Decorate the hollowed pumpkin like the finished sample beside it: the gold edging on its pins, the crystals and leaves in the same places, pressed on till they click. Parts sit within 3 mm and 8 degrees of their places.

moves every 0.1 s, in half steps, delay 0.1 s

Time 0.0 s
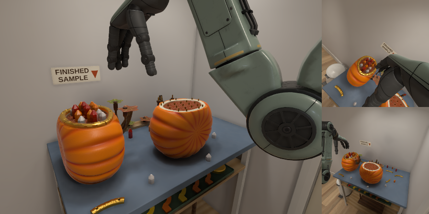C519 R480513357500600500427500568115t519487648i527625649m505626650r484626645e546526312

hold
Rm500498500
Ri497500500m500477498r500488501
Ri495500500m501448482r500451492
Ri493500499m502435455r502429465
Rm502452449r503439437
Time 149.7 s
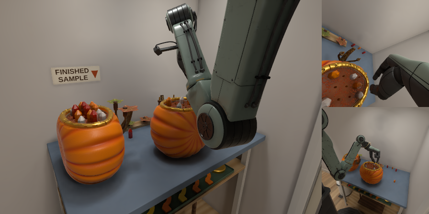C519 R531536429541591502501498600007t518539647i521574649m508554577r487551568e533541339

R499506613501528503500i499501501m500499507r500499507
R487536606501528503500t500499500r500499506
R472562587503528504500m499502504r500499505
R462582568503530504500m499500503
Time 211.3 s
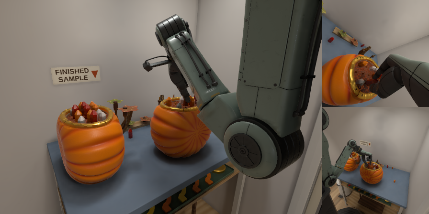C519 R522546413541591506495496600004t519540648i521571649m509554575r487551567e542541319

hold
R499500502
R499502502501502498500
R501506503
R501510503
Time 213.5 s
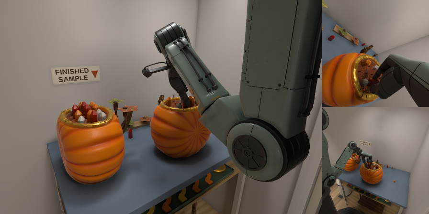C519 R522550413542591505496496600007t517537648i521573650m509554575r487551567e543541318

R468446510500508509500
R431456523499512515500t500501500m500500501r500500501
R420474548500516521500t501499501i500501500m500500502r500498506
R436492579501520523500t502499501i500502500m500499509
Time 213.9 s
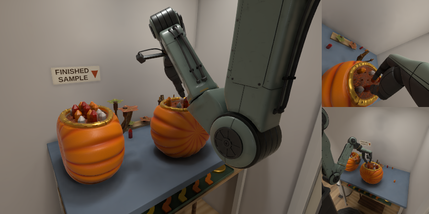C519 R515541415536593503501496600006t517538647i521573650m509554575r487551567e536541329

R465504604504522527500t502499501m500499506r500499506
R492508618506524531500m499499509r500499507
R510510623508526532500m499500506r500499506
R517512622510526532500m499500506
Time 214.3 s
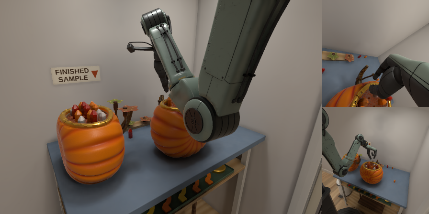C519 R505541433520598501516496599008t519537648i521575650m509553582r487549574e526539347

R522514620514526534500r500500502
R523514619514526533500t500499500m500500502
R523516619515524531500
R523518619516524529500
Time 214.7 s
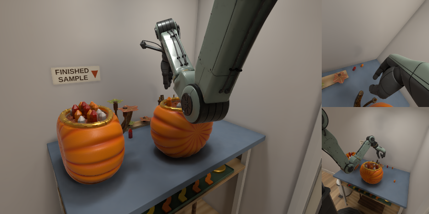C519 R507544463493600506539497592008t519537649i521576650m508552589r487549580e526535361

R520526617516524529500
R517536613515522526500
R515554603515520524500
R511572590513518518500
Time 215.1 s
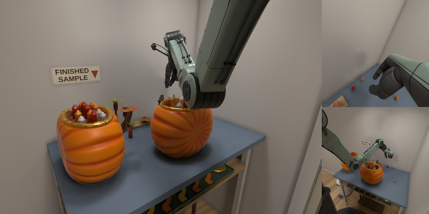C519 R511549490474595518554499584009t519536649i521576650m508552589r487549580e528530374

R506586574510512512500
R502590556506506506500
R499592540
R497588528502502501500
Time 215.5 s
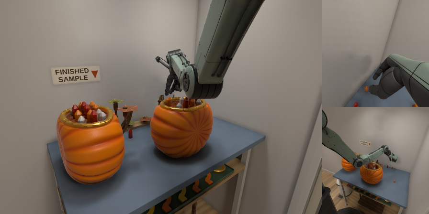C519 R512564506467591525562501579009t519536649i521576650m508552589r487549580e529525382

R497578519
R498566512
R498554508
R499540506
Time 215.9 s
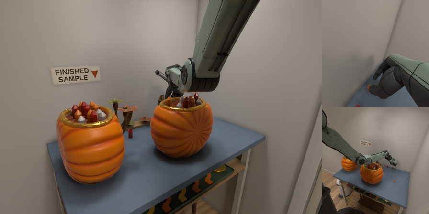C519 R511583512467591526562501578009t519536649i521576650m508552589r487549580e528521387

R498526504
R499512502
hold
hold
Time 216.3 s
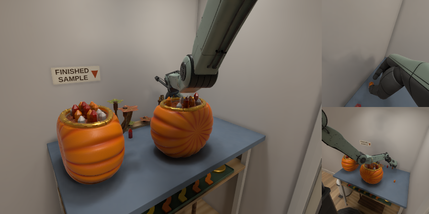C519 R511589513467591526562500578009t519536649i521576650m508552589r487549580e527519390

hold
hold
R500518509t501497500i499503500
R499534515500498500500
R500536513
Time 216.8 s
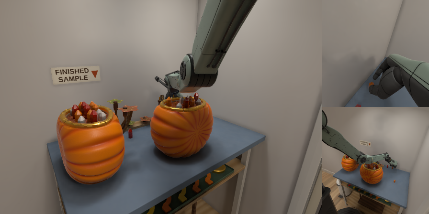C519 R511591514467591526562500578009t519536649i521576650m508552589r487549580e527518391

R500534504t500499500
R500526500
R499516497
R500506500
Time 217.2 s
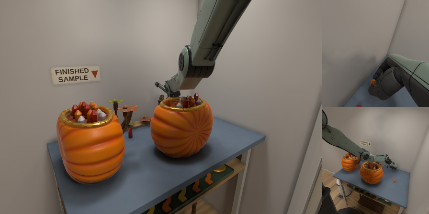C519 R511598516467591526562500579013t520533649i521578650m508553590r487549580e526512397

hold
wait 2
Rt500502500
Rt500505500i500497500
hold
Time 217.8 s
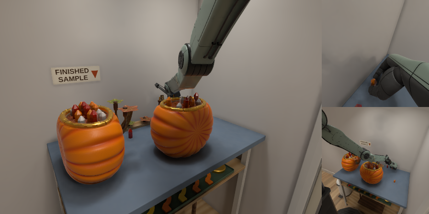C519 R511599516467591526562500579013t520533649i521578650m508553590r487549580e526511398

Rt500505500
Rt499504500i500497500
Rt499504500i500497500
Rt500504500i501496500
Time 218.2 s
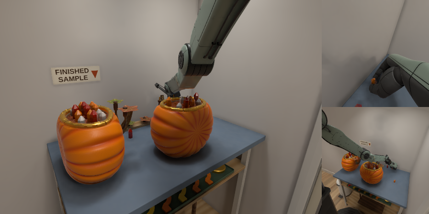C519 R511599516467591526562500579006t520539649i521575650m508552590r487549580e526511398

Rt501504499i501497499
Rt502511496i502490496m500500497r500500497
Rt502518494i502483494m500500496r500500496
Rt502519493i502482494
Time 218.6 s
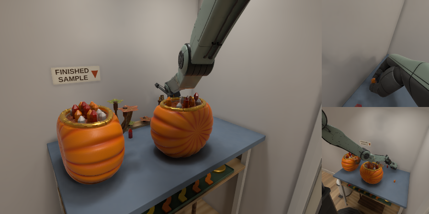C519 R511599516467591526562500579003t520541649i522574650m508553589r487549579e526511398

Rm500500496r500500497
Ri503482494m500500496r500500497
Rr500500497
Rm500500496r500500497
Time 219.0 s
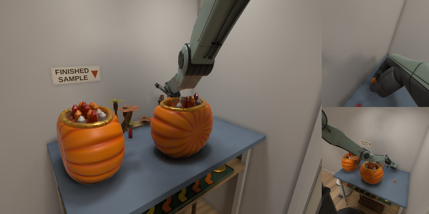C519 R511599516467591526562500579002t519542648i521574650m508553584r487549575e526511398

R500496500m500500496r500501497
R501478498500496500500
R501456498500494500500m500500497r500501497
R503442495500490500500m500501497r500501497
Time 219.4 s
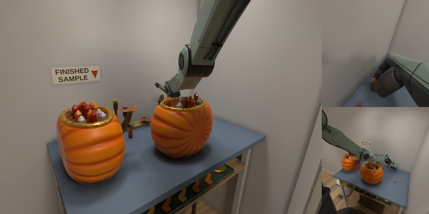C519 R511598516467591526561500579002t519542648i521573650m508553580r487549571e527513396

R503436490500484500500
R503434486500478500500
R504428484500474500500m500500499r500501499
R504416480500468500500
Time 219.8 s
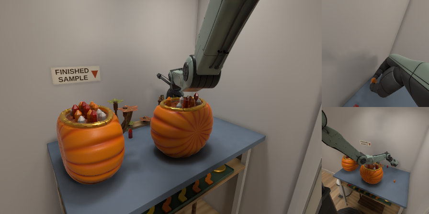C519 R511584514464591522552500586002t519542648i521573650m508554576r487550568e530520389

R505406473499464502500
R505400460499458502500
R508398446499454502500
R510412426499456502500
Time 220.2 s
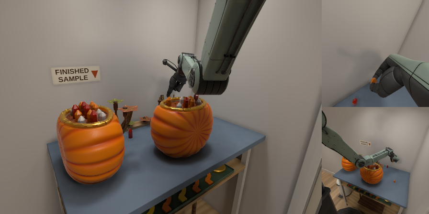C519 R512564507460591512527499596002t519542648i521573650m508554576r487551567e535524384

R507428409499462502500
R506448395497472501500
R508464387497484501500
R509478380
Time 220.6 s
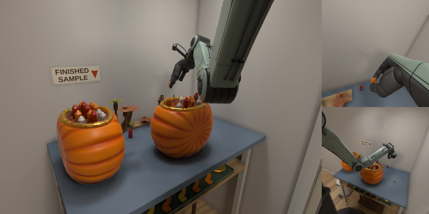C519 R514547487458591501500499600002t519542648i521573650m508554576r487551567e539529376

R508486378
R506492378
R505494380
R504494385
